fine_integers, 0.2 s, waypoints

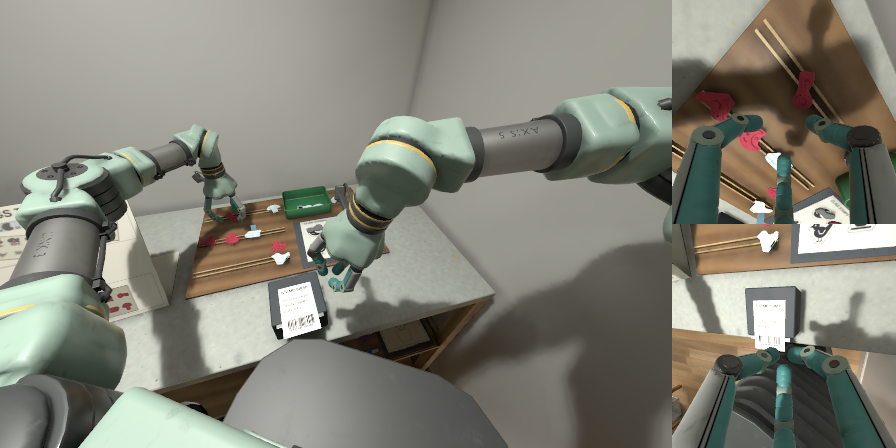R 334 101 201, -1 33 -95, 4 -94 -33, 13, tips 0 -15 147, 12 7 147, -12 7 147. L 552 517 66, 0 0 -100, 93 37 0, 56, tips 0 36 147, 31 -18 146, -31 -18 146. Base. Camera 105 27 540, 71 21 -67, 28 -96 0
33362,10064,20113,-28097,-583,64,1255,0,-1450,14653,1218,686,14692,-1233,734,14691,55183,51682,6621,17680,25954,43,5567,0,3581,14669,3099,-1790,14640,-3110,-1796,14647,0,0,0

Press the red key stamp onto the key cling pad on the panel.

33497,9997,20071,-28097,-575,74,1256,0,-1510,14682,1297,749,14696,-1220,738,14694,51211,55631,6602,16651,26628,16,5593,0,3561,14654,3075,-1788,14630,-3155,-1780,14640,5,115,-621
